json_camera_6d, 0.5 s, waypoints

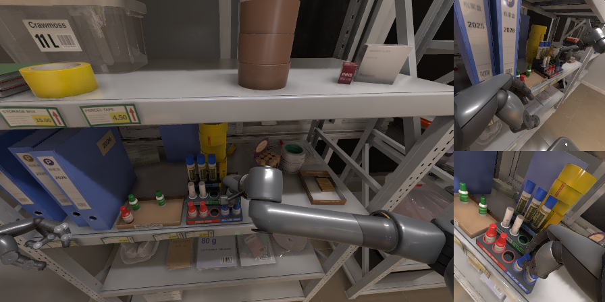R 0 165 556, -18 80 57, -31 -60 74, 7, tips 17 34 123, 25 61 125, 6 53 124, -14 43 56. L -413 240 404, 66 72 21, -36 54 -76, 35, tips 17 -21 124, 26 -72 125, 6 -73 125, -13 -40 66. Base. Camera 1535, 0 -81 -58
{"right": {"position": [0.000, 0.165, 0.556], "rotation": [-0.933, 0.041, -0.357, -0.309, -0.598, 0.739], "gripper": 0.007, "thumb": [0.017, 0.034, 0.123], "index": [0.025, 0.061, 0.125], "middle": [0.006, 0.053, 0.124], "ring": [-0.014, 0.043, 0.056]}, "left": {"position": [-0.413, 0.240, 0.404], "rotation": [0.662, -0.427, -0.616, -0.357, 0.544, -0.760], "gripper": 0.035, "thumb": [0.017, -0.021, 0.124], "index": [0.026, -0.072, 0.125], "middle": [0.006, -0.073, 0.125], "ring": [-0.013, -0.040, 0.066]}, "base": [0.000, 0.000, 0.000]}

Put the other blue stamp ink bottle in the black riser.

{"right": {"position": [0.000, 0.165, 0.556], "rotation": [-0.933, 0.042, -0.357, -0.309, -0.598, 0.739], "gripper": 0.017, "thumb": [0.016, 0.029, 0.123], "index": [0.025, 0.067, 0.125], "middle": [0.006, 0.059, 0.125], "ring": [-0.013, 0.042, 0.057]}, "left": {"position": [-0.412, 0.240, 0.404], "rotation": [0.662, -0.427, -0.616, -0.357, 0.544, -0.760], "gripper": 0.035, "thumb": [0.017, -0.021, 0.124], "index": [0.026, -0.072, 0.125], "middle": [0.006, -0.073, 0.125], "ring": [-0.013, -0.041, 0.066]}, "base": [0.000, 0.000, 0.000]}
